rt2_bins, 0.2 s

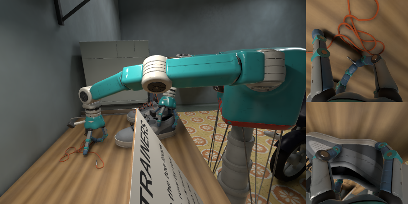R 369 194 55, 8 39 -92, -99 15 -3, 86, tips 0 -54 123, 60 0 123, 0 46 123, -57 0 124. L 634 347 7, 3 2 -100, 98 20 3, 0, tips 0 6 111, 90 0 114, 0 -8 111, -90 0 114. Base. Camera 207 803 364, 31 -90 -30, -95 -32 -3

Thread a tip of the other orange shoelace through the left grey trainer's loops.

0 128 128 128 128 128 128 111 128 128 128 128 128 128 128 128 128 128 129 128 128 128 138 128 128 128 255 128 127 127 128 128 128 128 130 127 129 128 129 128 128 128
